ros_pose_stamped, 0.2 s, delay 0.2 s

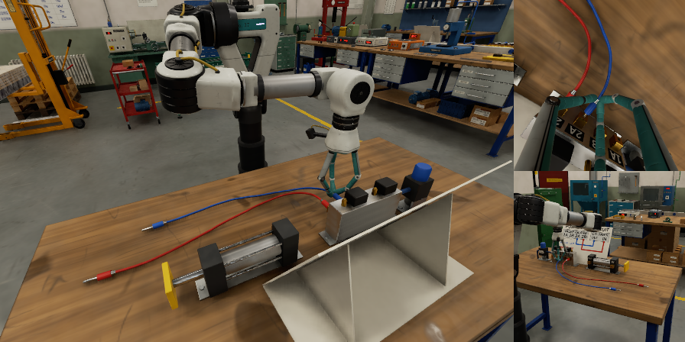R 502 76 60, -1 1 -100, -21 98 1, 0, tips 0 -11 198, 3 3 198, -2 4 195. Base. Camera 963 -310 496, -80 27 -53, 35 94 -4
pose: {position: {x: 0.5019, y: 0.0761, z: 0.0598}, orientation: {x: 0.105, y: -0.994, z: -0.004, w: 0.004}}
gripper: {position: 0.0004}
thumb: {thumb_x: 0.0000, thumb_y: -0.0111, thumb_z: 0.1978}
index: {index_x: 0.0032, index_y: 0.0033, index_z: 0.1984}
middle: {middle_x: -0.0021, middle_y: 0.0036, middle_z: 0.1950}
base: {forward: 0.0000, left: 0.0000, turn_left: 0.000}

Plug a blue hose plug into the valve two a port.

pose: {position: {x: 0.5232, y: 0.0768, z: 0.0598}, orientation: {x: 0.103, y: -0.995, z: -0.004, w: -0.002}}
gripper: {position: 0.0734}
thumb: {thumb_x: 0.0000, thumb_y: 0.0309, thumb_z: 0.1759}
index: {index_x: -0.0459, index_y: -0.0267, index_z: 0.1604}
middle: {middle_x: 0.0397, middle_y: -0.0224, middle_z: 0.1651}
base: {forward: -0.0002, left: -0.0001, turn_left: 0.000}
